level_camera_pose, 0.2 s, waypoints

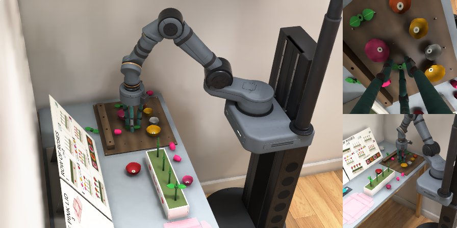R -104 1318 1535, 1 100 0, 88 -1 47, 39. Base. Camera 1332, 3 63 77, 100 -5 0
R474829634501600500588499547039 B500500500

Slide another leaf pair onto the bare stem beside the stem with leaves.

R474829634501600500588499547023
